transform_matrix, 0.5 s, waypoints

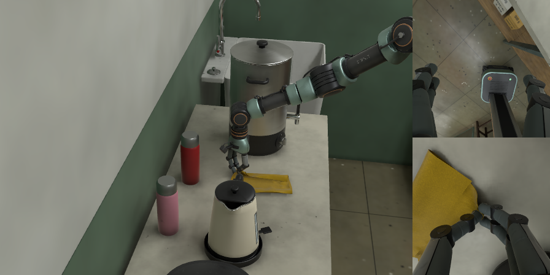R 352 -661 28, 0 -1 -100, 10 -100 1, 0, tips 0 -7 145, 12 4 147, -12 4 147. L 545 237 161, 0 0 -100, 0 -100 0, 126, tips 0 75 145, 12 -74 147, -12 -74 147. Camera 1381 611 1161, -49 -70 -52, -82 57 0
right matrix: 0.995 0.097 -0.003 0.352 0.097 -0.995 -0.014 -0.661 -0.004 0.014 -1.000 0.028; gripper: 0.000; thumb: 0.000 -0.007 0.145; index: 0.012 0.004 0.147; middle: -0.012 0.004 0.147
left matrix: 1.000 0.000 -0.001 0.545 0.000 -1.000 0.002 0.237 -0.001 -0.002 -1.000 0.161; gripper: 0.126; thumb: 0.000 0.075 0.145; index: 0.012 -0.074 0.147; middle: -0.012 -0.074 0.147

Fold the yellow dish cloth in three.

right matrix: 0.991 0.136 0.003 0.355 0.136 -0.990 -0.018 -0.666 0.001 0.018 -1.000 0.025; thumb: 0.000 0.006 0.139; index: 0.012 -0.006 0.142; middle: -0.012 -0.006 0.142
left matrix: 1.000 0.000 -0.001 0.544 0.000 -1.000 0.001 0.237 -0.001 -0.001 -1.000 0.161
